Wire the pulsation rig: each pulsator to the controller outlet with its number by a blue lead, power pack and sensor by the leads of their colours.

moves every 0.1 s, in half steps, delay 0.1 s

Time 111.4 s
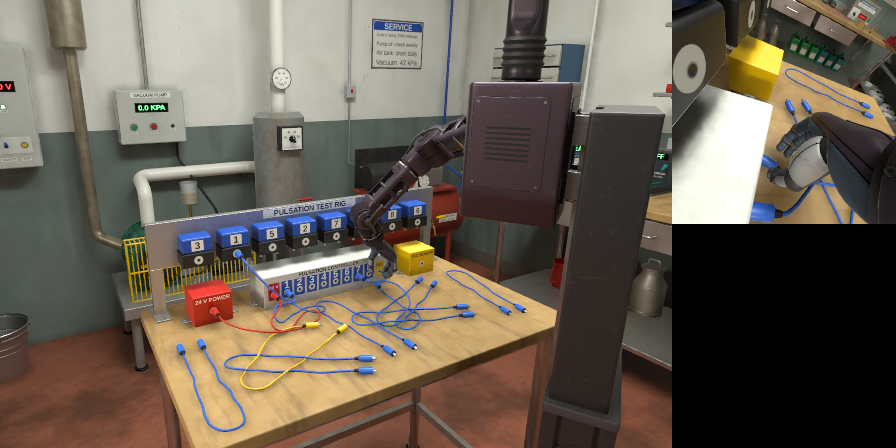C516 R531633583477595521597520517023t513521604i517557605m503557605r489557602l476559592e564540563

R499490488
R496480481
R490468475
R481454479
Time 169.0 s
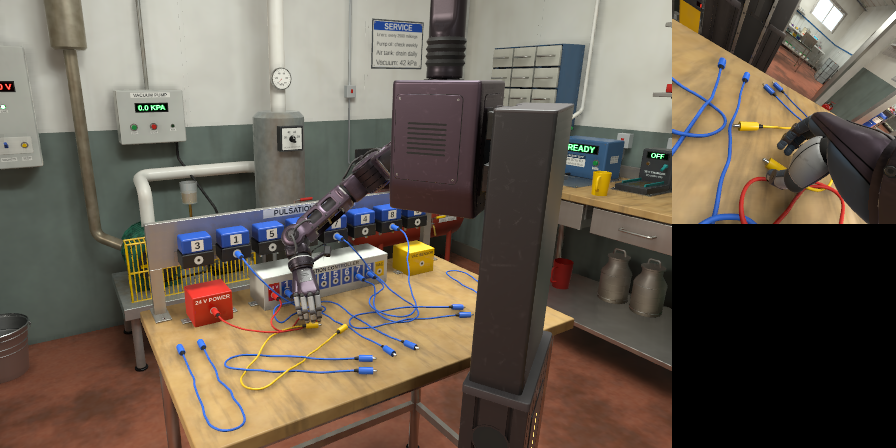C516 R488640524512599494517492402028t513519604i517560606m503560606r489561602l477561592e525558561

R486524490
R475510493
R477504495
R485504496
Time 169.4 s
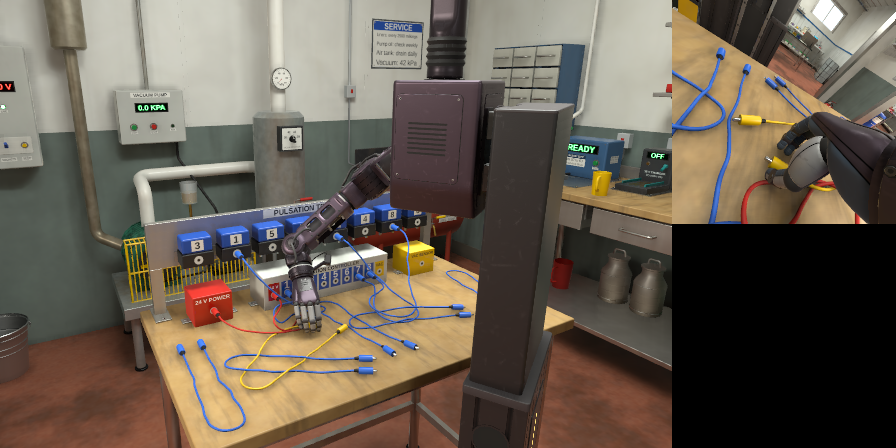C516 R485644523512599494517492402028t515519604i517560606m503560606r489561602l477561592e521560556

R493504497t495499500
Rt494499500
Rt493499500
Rt492498500
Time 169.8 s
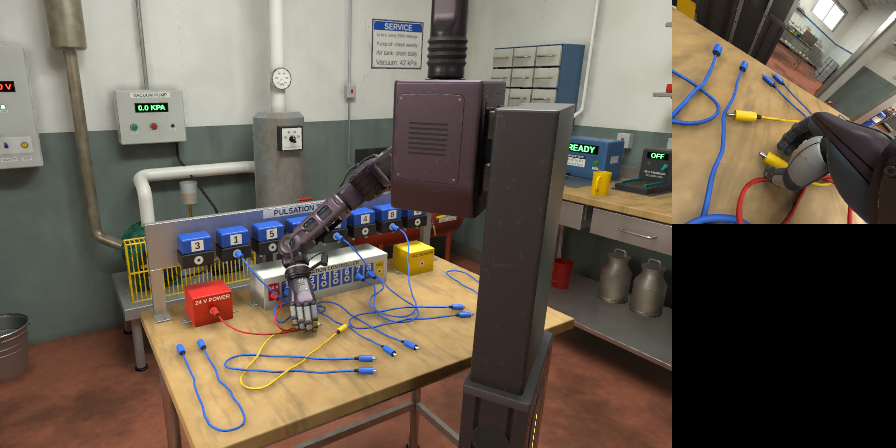C516 R484644523512599494517492402027t517520604i517560606m503560606r489561602l477561592e521560555

Rt494503500i500494500m500494500r500494500l500495500
Rt496503500
R498502497i500494500m500494500r500494500l500495500
R498502497t497504500i500494500m500494500r500494500l500495500
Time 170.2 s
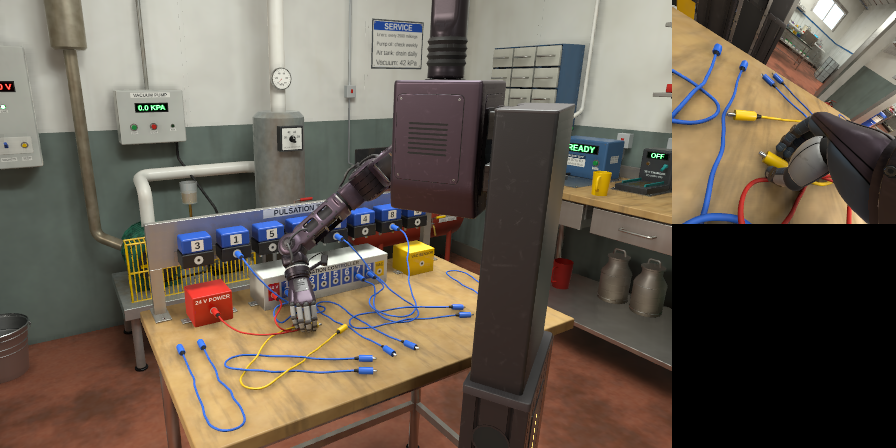C516 R484644523512599494517492402020t515521604i517554606m503554606r489555602l477557592e521560556

Ri500494500m500494500r500494500l500495500
Rt497504500i500494500m500494500r500494500l500495500
Rt498504500i500493500m500494500r500494500l500495500
Rt498500500i500493500m500494500r500494500l500495500
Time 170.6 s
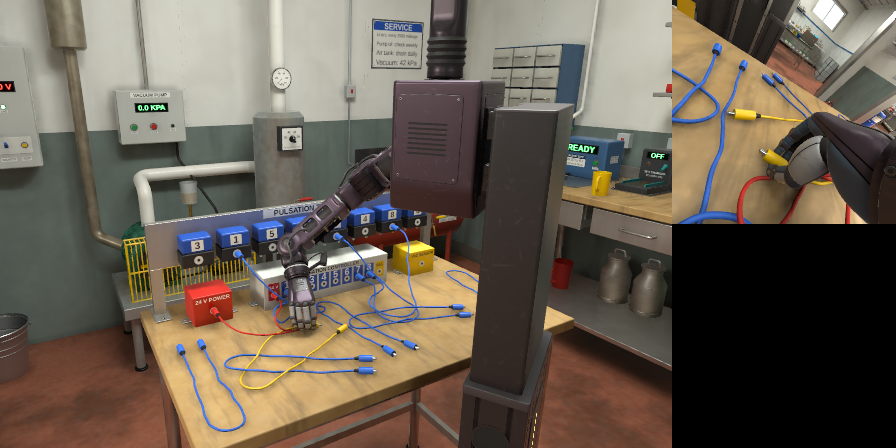C516 R484644523512599494517492402012t515524605i518548606m503548606r489547603l477550592e521560555

Rt498506499i500495499m500497499r501493500l500491500
Rt499515496i499491496m500495497r501493499l500492500
Rt500522493i499489495m500493496l500493500
Rt500523492i499489495
